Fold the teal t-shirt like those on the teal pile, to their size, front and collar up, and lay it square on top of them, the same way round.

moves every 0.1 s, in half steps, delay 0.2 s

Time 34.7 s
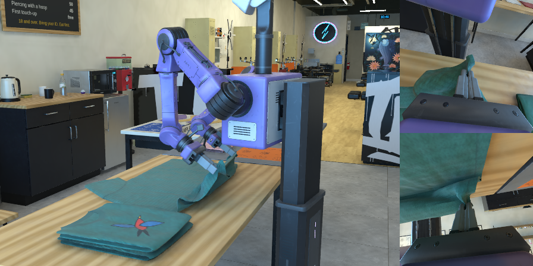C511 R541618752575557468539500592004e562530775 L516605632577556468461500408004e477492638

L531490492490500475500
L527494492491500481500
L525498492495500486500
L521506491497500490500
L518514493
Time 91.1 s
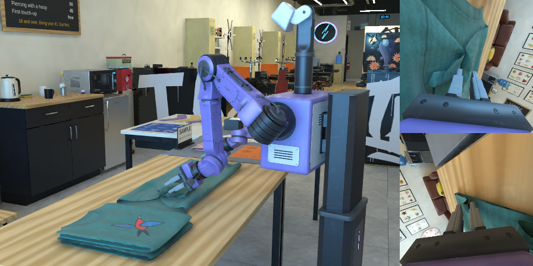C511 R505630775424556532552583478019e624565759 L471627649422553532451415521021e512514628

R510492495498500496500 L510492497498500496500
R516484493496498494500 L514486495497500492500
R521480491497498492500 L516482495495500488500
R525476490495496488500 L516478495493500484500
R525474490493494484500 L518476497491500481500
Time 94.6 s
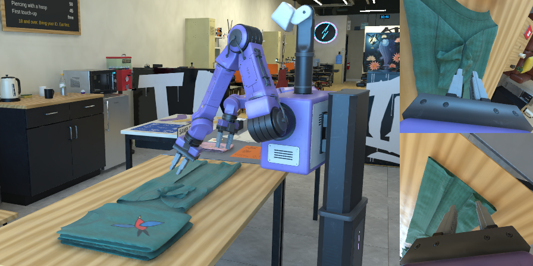C511 R528614766479597490588524540045e622546759 L477611650454586520420450534021e537491614

R525508492509456487500
R523506491509456489500
R523508489511456489500
R523508491511458491500
R523508491511458493500
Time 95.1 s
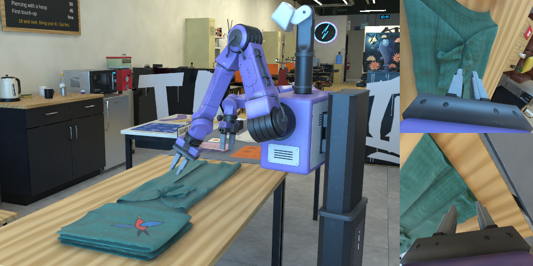C511 R533616765491599491573513567045e620544759 L477611650454586520420450534021e537491614

R522508493509460493500
R521508491508462495500
R518508493508464495500
R514508493508470497500
R510504497
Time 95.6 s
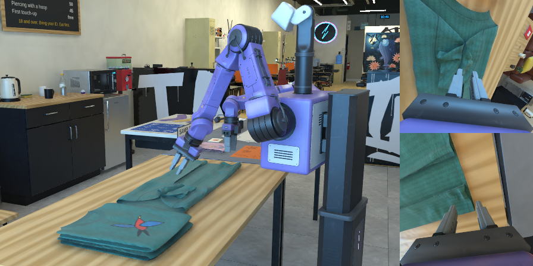C511 R538617763498600497551504586045e620542759 L477611650454586520420450534021e537491614

hold
hold
hold
hold
R500500498
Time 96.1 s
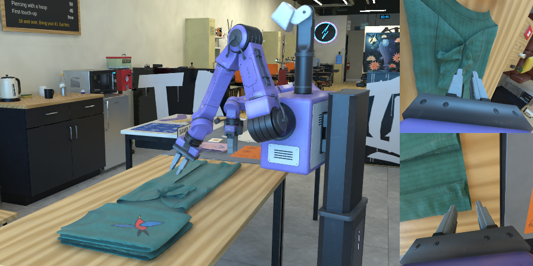C511 R540618762500600500539500592045e621542759 L477611650454586520420450534021e537491614

R504500496 B502500500
R508500495 B505500500
R513500493 B507500500
R517500489 B509500500
R521500485 B511500500
R527500482 B513500500
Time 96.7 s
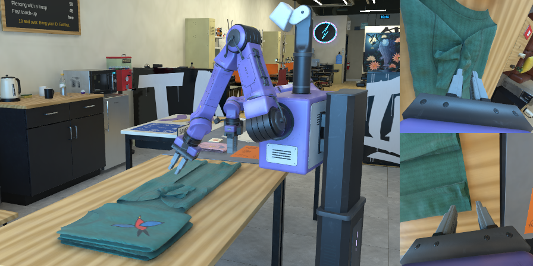C511 R539618763500600500539500592045e620542760 L476611651454586520420450534021e536491615

R529500480 B514500500
R531500480 B515500500
R534500478 B515500500
R536500476 B516500500
R538500476 B516500500
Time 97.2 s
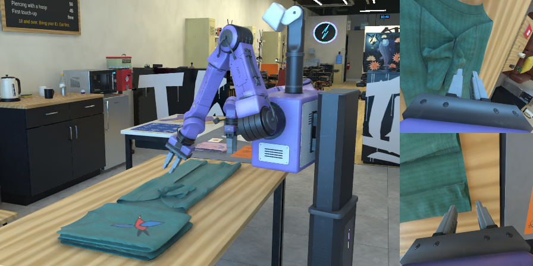C511 R539618763500600500539500592045e620543763 L470611655454586520420450534021e530491619

R536500476 B516500500
R534500478 B515500500
R532500478 B514500500
R529500480 B512500500
R525500484 B511500501
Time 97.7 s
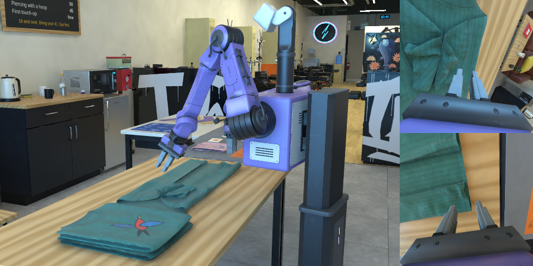C511 R539618763500600500539500592045e621545767 L463611660454586520420450534021e523491623

R523500485 B509500501
R517500489 B507500500
R513498493 B504500500
R508498495
R502498496 B500500499
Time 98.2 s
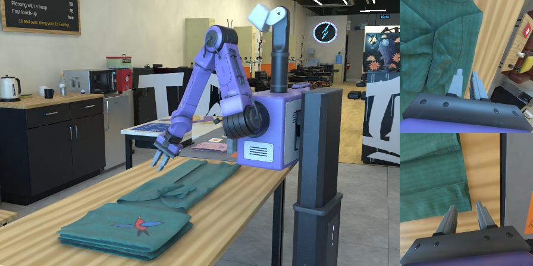C511 R539618762500600500539500592045e622548769 L459611662454586520420450534021e519491626

R498500498500498500500 L502498500 B500500498
R496500500 L500500504 B500500496
R494500500 L500500506 B500500495
R494500500 L501500508 B500500493
R492500497500498500500 L504500506500502500500 B500500492
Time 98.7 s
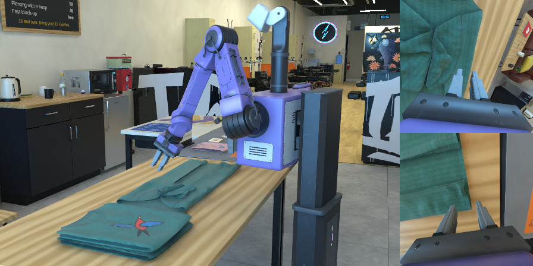C511 R540618762500600500539500592045e622548769 L459611663454586520421450534021e519491627

R488500495 L502500506 B500500491
R484500495500496500500 L502500506 B500500490
R480500493500496500500 L501500508500502500500 B500500488
R478500493500494500500e474498506 L501500508 B500500486
R476500492500494500500e474496506 L503500508 B500500485
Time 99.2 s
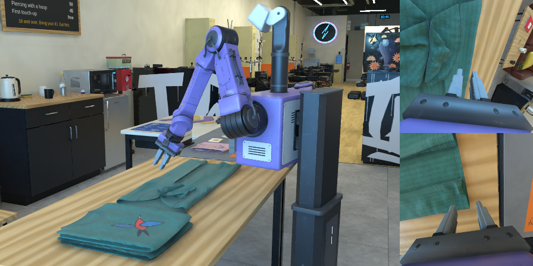C511 R542618763500600500541500591045e624547768 L460611668455586522422450537021e519491630

R473500490500494500500 L504500506500502500500 B500500484
R469500490500492500500 L502500506 B500500483
R465498488500492500500 L502500506500502500500 B500500482
R463498488500492500500 B500500481
R461500485500492500500 L502500506 B500500480
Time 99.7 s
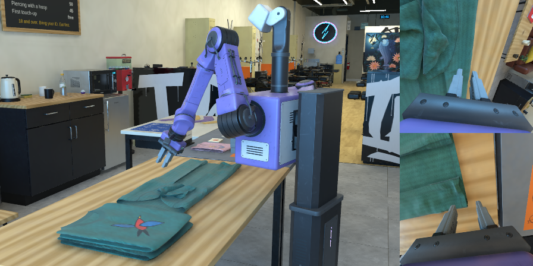C511 R544618764500600500542500591045e625545767 L462611677456586525425450543021e520492634

R459500485500490502500 L502498506500502500500 B500500479
R455500485500490502500 B500500478
R453500485500488500500 L502500504 B500500478
R451500485500488500500 L502500504 B500500477
R449498485500488500500 B500500476
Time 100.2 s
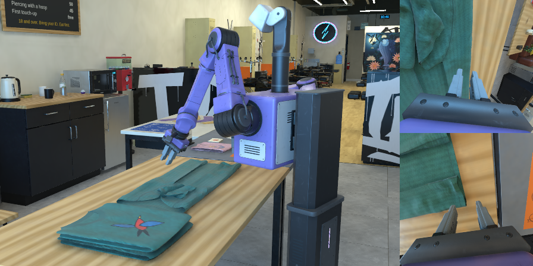C511 R545618764500600500543500590045e626542765 L466611687459586529429450549021e521492640

R449500483500488500500 L502500504 B500500475
R449500483500488502500 L502500504500502500500 B500500476
R445500482500488502500 L502500502 B500500475
R443500480500488502500 B500500475
R443500480500488500500 L500500500 B500500474
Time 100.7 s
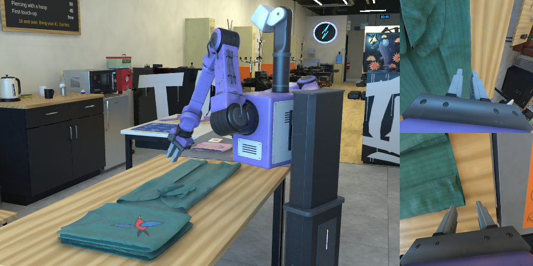C511 R546618764500600500543500590045e626540763 L471611698461586532434450556021e522492646

R443498480500486500500 B500500475
R443500482500486500500 B500500474
R441500482500486500500 B500500475
R441500480500488500500 B500500475
R441498480500488502500 B500500475
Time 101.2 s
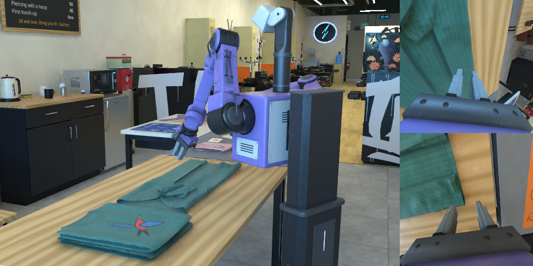C511 R546618764500600500544500590045e626539760 L477611708465586536440450562021e523492651

R443500480500486502500 B500500475
R443500482500486502500 B500500476
R443500482500486500500 B500500477
R443500482500488500500 L498500498 B500500477
R445500480500488500500 B500500478
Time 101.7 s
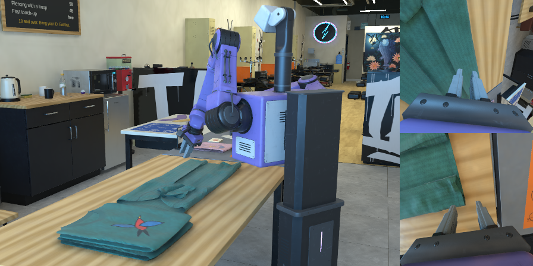C511 R546618764500600500544500590045e626539757 L484611717468586539445450567021e524492657

R447498482500488500500 L498500496 B500500478
R449498483500488500500 L498500496500498500500 B500500479
R451500483500488500500 B500500480
R451500483500488502500 L496498496 B500500482
R453500485500490502500 B500500483
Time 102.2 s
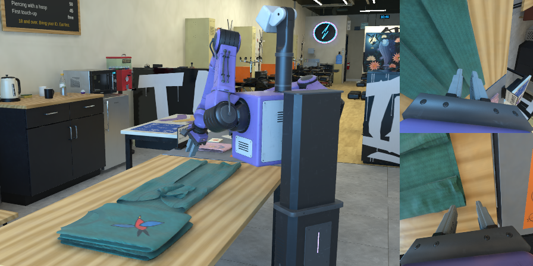C511 R545618764501600500543500590045e625539753 L490611724471586541451450571021e525492661

R455500485500490502500 L494500496 B500500484
R459500487500490500500 L496500496500498500500 B500500485
R461500487500490500500 L496500496 B500500486
R465500488500492500500 L496500496 B500500487
R467500488500494500500 L496500496 B500500488
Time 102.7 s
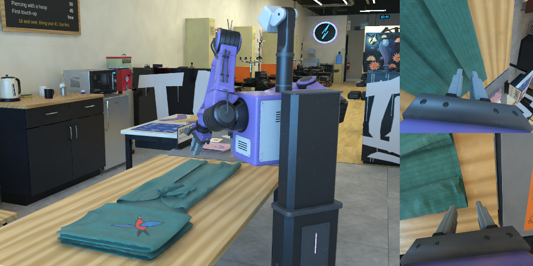C511 R544618764500600500542500591045e623540750 L495611729473586543454450573021e526492664

R469500488500494500500 L494500496500498500500 B500500490
R471500490500494500500 L494500494 B500500492
R474500492500494500500 L494500494 B500500493
R478498493500494500500 L494500494500498500500 B500500494
R482498495 L494500496 B500500496
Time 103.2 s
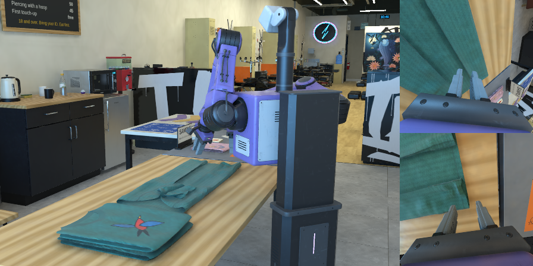C511 R542618763500600499541500591045e621541747 L498611731475586543456450575021e527492666

R484498495502496500500 L494500494 B500500498
R488500495 L492500493500498500500
R490500495
R492500497500498502500 L494500496500498500500
hold
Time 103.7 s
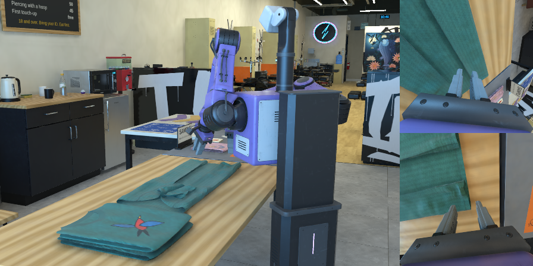C511 R540618762501600500539500592045e619541746 L497611731475586543456450575021e526491667

hold
hold
hold
Le510502501
Le520504501
Le526504502
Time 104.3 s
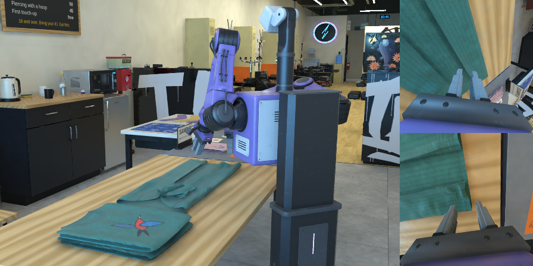C511 R539618762500600500539500592045e619541746 L497611731474586543456450574021e525491666

hold
Le518504501
hold
Le516504501
L502500504498502500523
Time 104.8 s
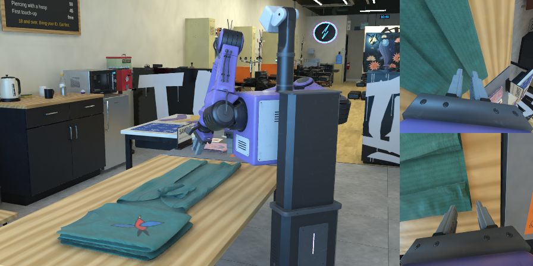C511 R539618762500600500539500592045e619541746 L497611731474586543456450574021e529492667

L501500514496508500500
L500502526492514499500
L498502536490518499500
L497502542486522499500
L499502546486524499500e468510526
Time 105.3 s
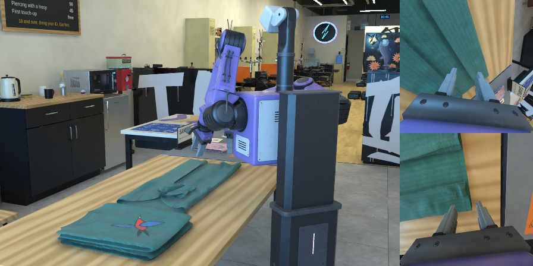C511 R539618762500600500539500592045e619541746 L497611732476587542458451577044e530493668

L501504550484526499500
L500506554484528499500
L498506556482528499500
L498506558482530499500
L498506558482530499500
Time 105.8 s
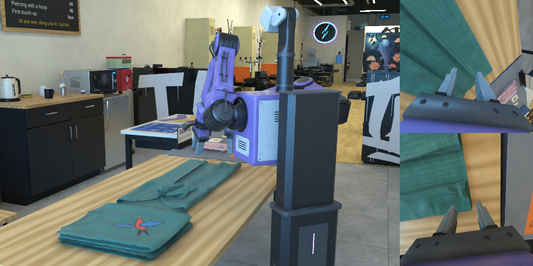C511 R539618762500600500539500592045e619541746 L497612742483591537472460587044e524495673

L498508560482532499500
L500510560482532499500
L498510560482532499500
L498512560482532497500
L498512560482532497500
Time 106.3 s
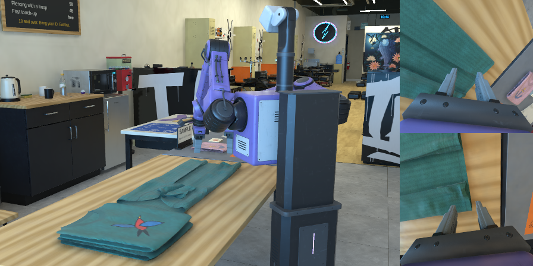C511 R539618762500600500539500592045e619541746 L497613754491596527491472596044e516501681

L498514558482532499500
L498514558482530499500
L498514556482530499500
L498514554484528499500
L497514550484528499500
